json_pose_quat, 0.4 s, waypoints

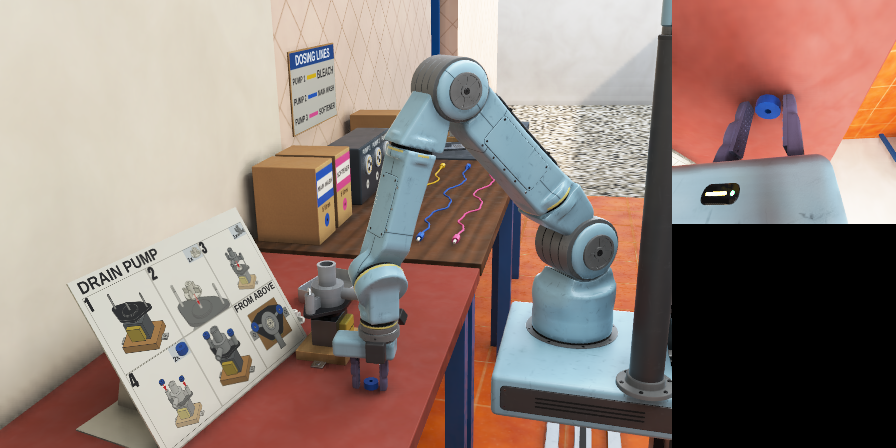R 364 269 14, 1 1 -100, -99 -11 -1, 36. Base. Camera 51 1283 643, 33 -89 -30, -94 -33 -5
{"arm": {"position": [0.364, 0.269, 0.014], "rotation": [0.005, -0.745, 0.667, -0.002], "gripper": 0.036}, "base": [0.000, 0.000, 0.000]}

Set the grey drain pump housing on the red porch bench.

{"arm": {"position": [0.365, 0.265, 0.043], "rotation": [-0.009, -0.770, 0.637, -0.018], "gripper": 0.052}}
